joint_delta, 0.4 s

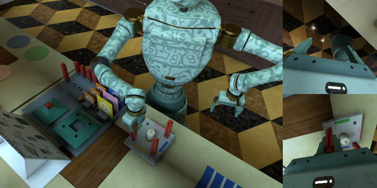R joints 78 22 -67 83 112 -126 34, 549 -114 143, 0 0 -100, -91 41 0, 22. L joints 92 75 -93 136 -130 101 -150, 348 296 148, -1 -1 -100, 0 -100 1, 110. Torso joints 287. Base. Camera 1108 12 1009, -66 -12 -74, -23 97 5

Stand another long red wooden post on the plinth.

R488500502498484510489478 B500500500
